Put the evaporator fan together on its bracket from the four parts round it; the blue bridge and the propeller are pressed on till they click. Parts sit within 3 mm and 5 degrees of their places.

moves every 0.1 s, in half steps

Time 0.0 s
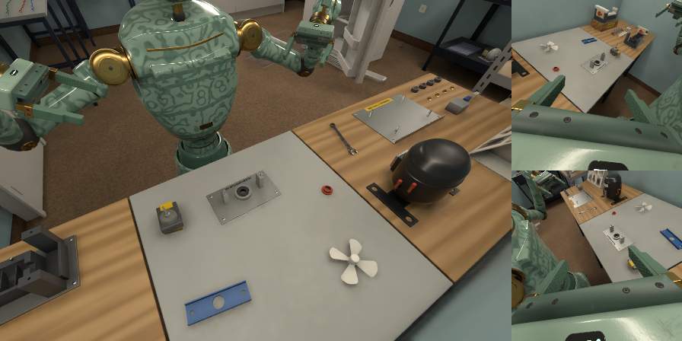C550 R413572358585550518521501402110e336605373 L537582432459543419411501545110e557622510

hold
B501500500
B505500500
R500500500 L500500500 B511499500
B516499500
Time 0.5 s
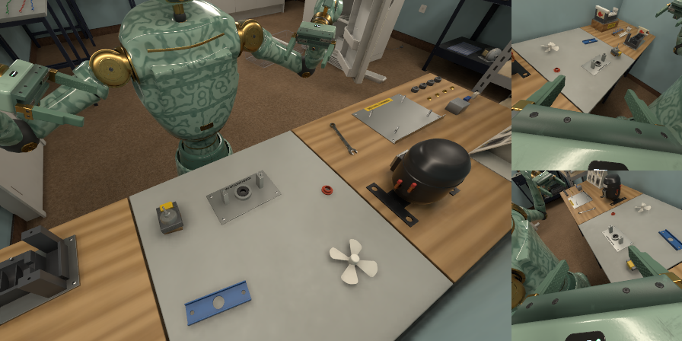C550 R414572356585550518520501402110e337605371 L539582430459543419411501545110e558622508

B520498500
B523498500
B526498500
B527498500
B528498500
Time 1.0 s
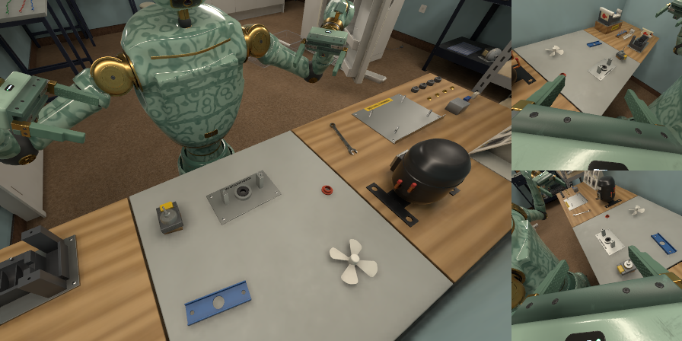C550 R420572344585550519520502402110e343605360 L545582418459543419411501545110e564622497

B528498500
B527498500
B524498500
B520498500
B516499500
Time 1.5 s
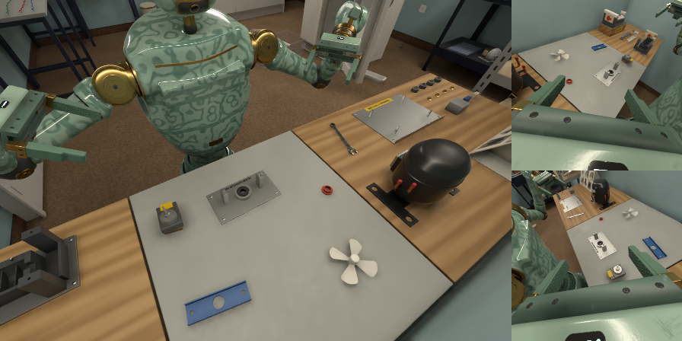C550 R426572332585550519521502402110e349605348 L551582406459543419411501545110e570622485

B511499500
B506500500
hold
hold
hold
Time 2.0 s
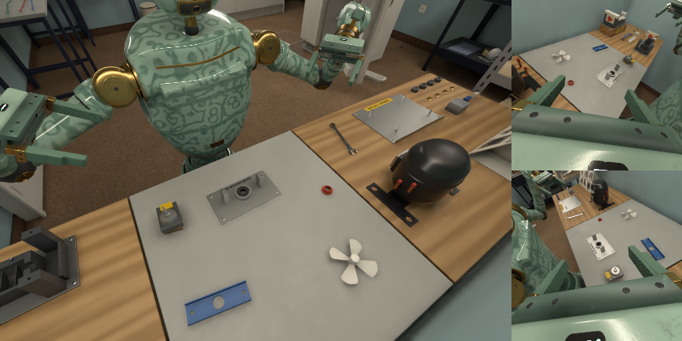C550 R427572331585550518521501402110e350605345 L552582405459543419411501545110e572622482

hold
hold
hold
hold
R500500500502500501500
R504502502506502502500
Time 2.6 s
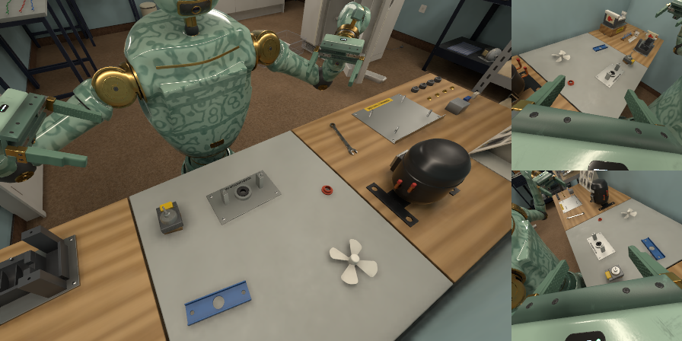C550 R428572331584550519520503402110e350605345 L552582404459543419411501545110e572622482

R508506501511504505500e508504492
R513510501517504505500e514506488
R517512501525506508500e517504486
R523514503529508513500e521502483
R528518506532510516500e524502480
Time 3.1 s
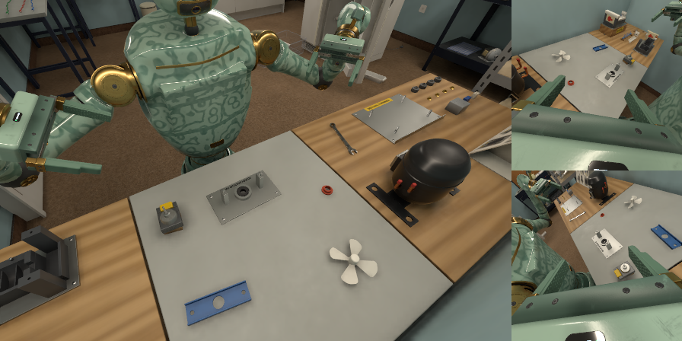C550 R432576331581553525513524404110e354606342 L552582404459543419411501545110e572622482

R534522506537512520500e528500475
R538522508540512524500e532498472
R541522511542514529500e537494470
R544524515542518533500e539490469
R547526518542520540500e543486466
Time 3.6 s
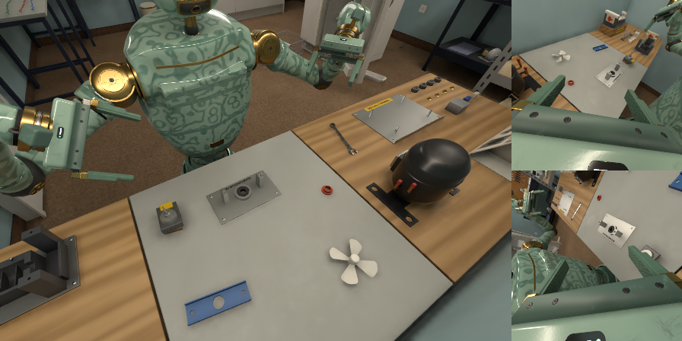C550 R443582334570562536489559420110e363605335 L552582405459543419411501545110e572622482

R549526519540522543500e546480465
R547528522538526549500e547472466
R546528524533532554500e549466467
R542530525527536558500e548458469
R538532523521540562500e547452472
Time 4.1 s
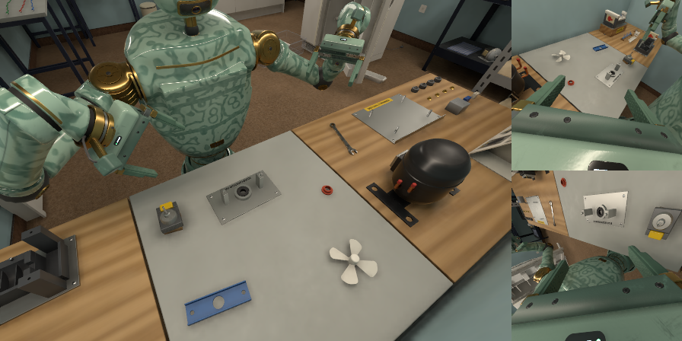C550 R456590340546579540439561450110e376597326 L552582404459543419411501545110e572622482

R531532520514546563500e548446475
R523530517506552561500e541438481
R516532509501556559500e539434486
R508530501493560558500e539432491
R500528496485564555500e535432495
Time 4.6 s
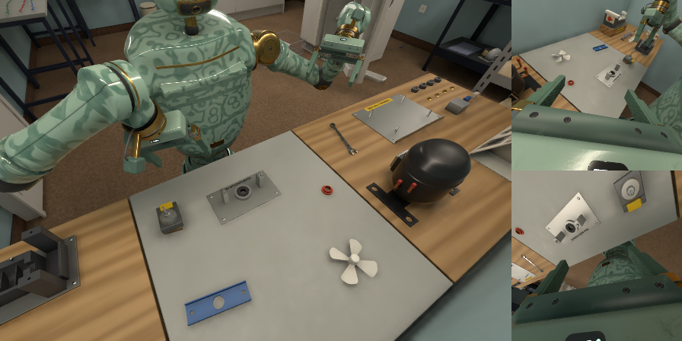C550 R460599343514596525401516494110e388581321 L552582404459543419411501545110e572622482

R494524489480566550500e530432500
R487520484477566544500e526434505
R482514477472566540500e518436508
R476510474470564535500e517436512
R473504471468560530500e513438516
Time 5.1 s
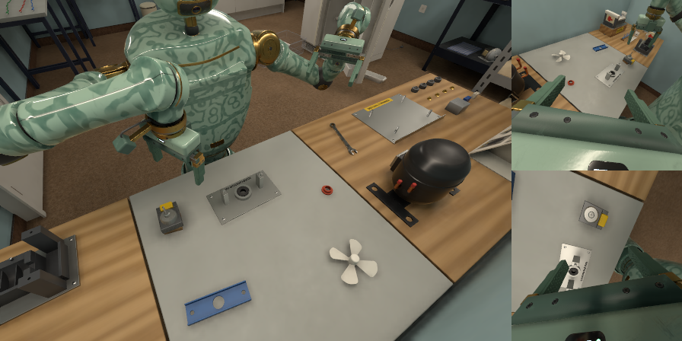C550 R456603337484599501416486553110e394563322 L552582404459543419411501545110e572622482

R471500470467556525500e508444517
R471496470467550521500e510450517
R472494475471544516500e508458517
R475494478475538513500e500464515
R480494481478532510500e503468514
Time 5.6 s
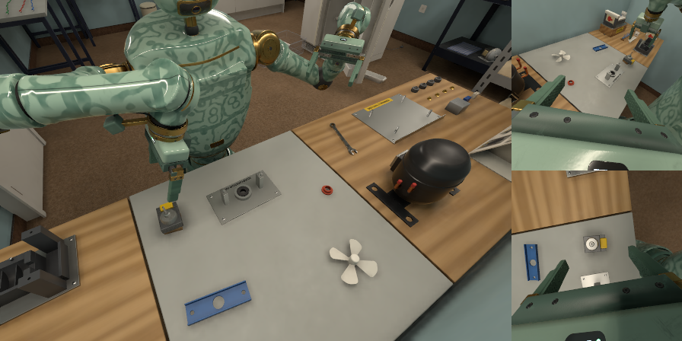C550 R449602329466593485448494585110e396550327 L552582404459543419411501545110e572622482

R483492484482524507500
R489494491488514503500
R493498497495506502500
hold
hold
hold
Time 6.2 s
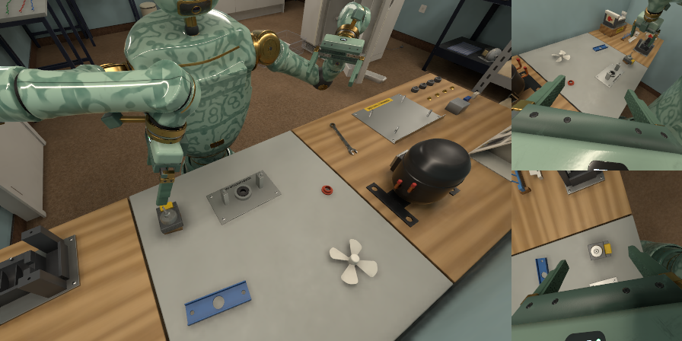C550 R447601327462591482457500590110e396547328 L552582404459543419411501545110e572622482

hold
R499512502500500500497
R499526502500500500493
R500538500
R500542500
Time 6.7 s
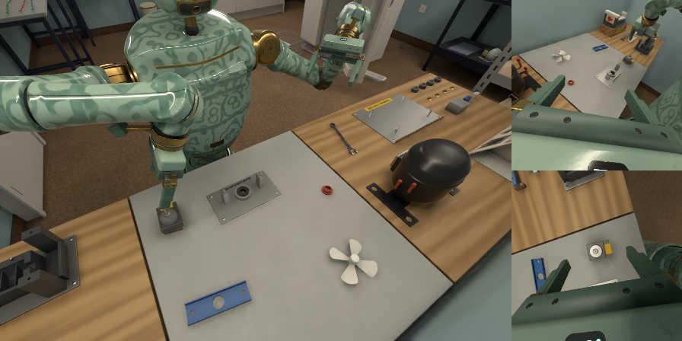C550 R447607327462591482457500590103e396551326 L552582404459543419411501545110e572622482

R500532500
R499518502
R499506502
hold
hold
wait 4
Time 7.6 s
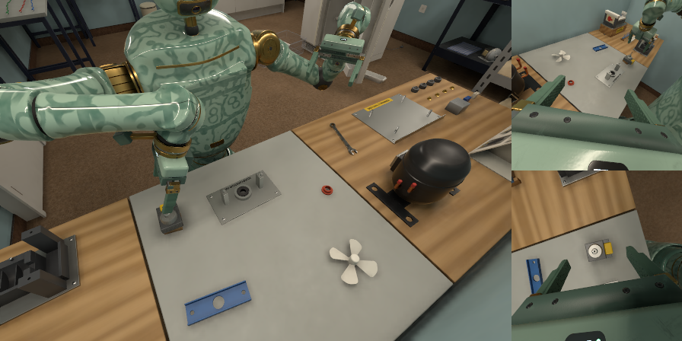C550 R447611328462591482457500590103e397554325 L552582404459543419411501545110e572622482

R496510500500500500497
R492526499
R488550497497500501494
R486568496497500501492
R487570494
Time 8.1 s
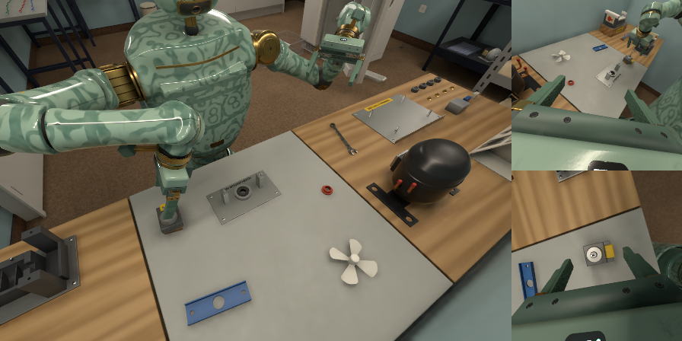C550 R445621327461590481457501590092e396560323 L552582404459543419411501545110e572622482

R489566495
R492560499
R494554499
R496540498
R498526499
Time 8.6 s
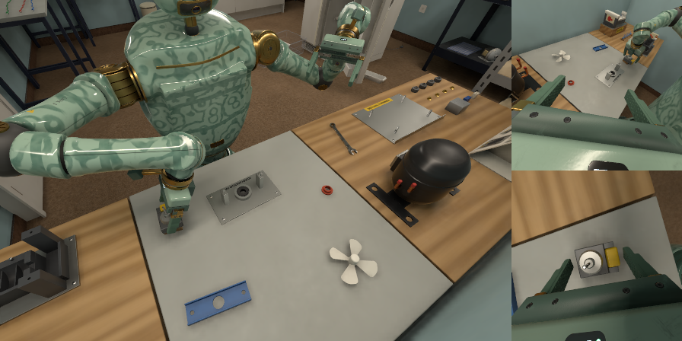C550 R443636326461590481456500590092e395569321 L552582404459543419411501545110e572622482

hold
R499502502
hold
hold
R500498500499500502460
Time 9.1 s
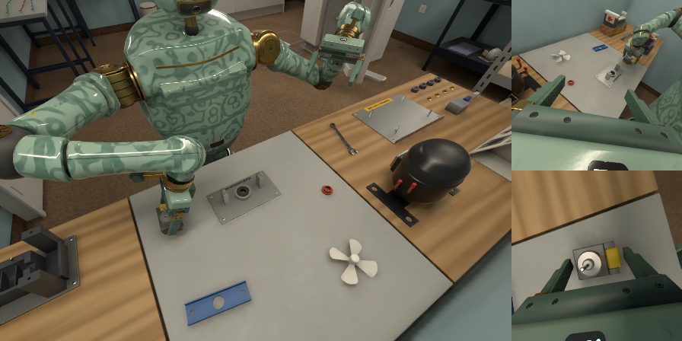C550 R443638326461590481456501590092e395570320 L552582404459543419411501545110e572622482

R500498500499500502460
R500498500500500500460
R499500502500500500490
R499500502500500500490
R499500502500500500490
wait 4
R500486500
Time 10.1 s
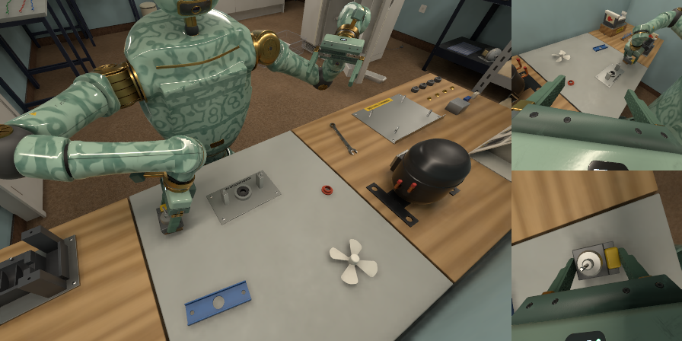C550 R443638326461590481456500590076e396570320 L552582404459543419411501545110e572622482

R500470500500498500500
R504460502500492500500
R509458504500484500500
R514462504498474499500
R518466503498466499500
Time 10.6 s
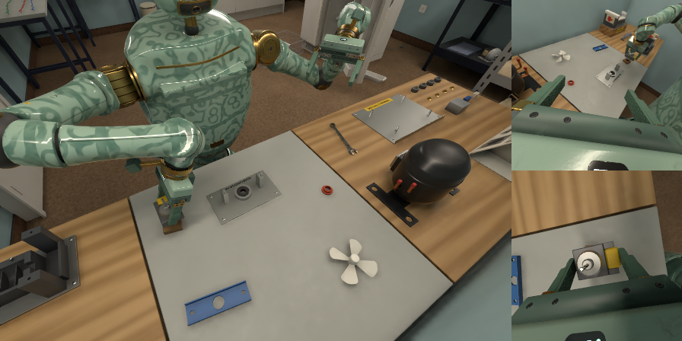C550 R445628326465590475443501582076e396564322 L552582404459543419411501545110e572622482

R518470503500464500500
R517472505500462500500
R515476504500462500500
R515478504500462500500
R516482503500462500500
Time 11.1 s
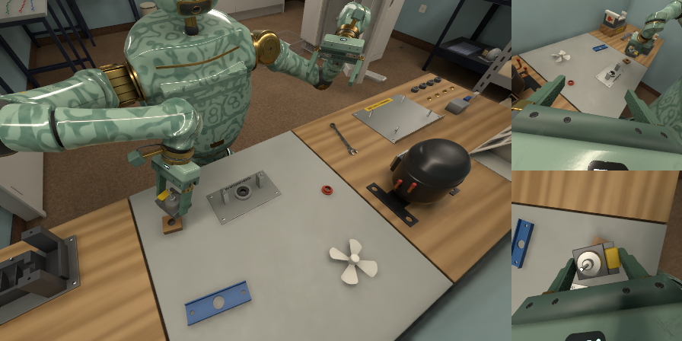C550 R450622327475590465418500558076e396558323 L552582404459543419411501545110e572622482

R516484503500462500500
R518484503500462500500e491484505
R519486506501460498500e495488507
R521486507498462499500e494488504
R521486507498462499500e494490504
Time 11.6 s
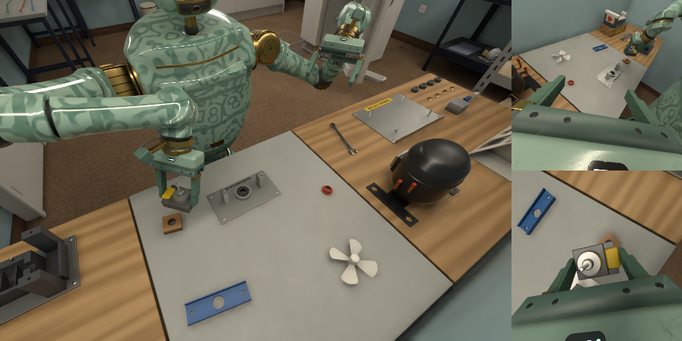C550 R455619328489590458403500525076e395555325 L552582404459543419411501545110e572622482

R523488508500462500500e493496501
R525490508500462500500e497498501
R526490511500462500500e497496501
R529490513501460498500e497494503
R531490513501462498500e502500501
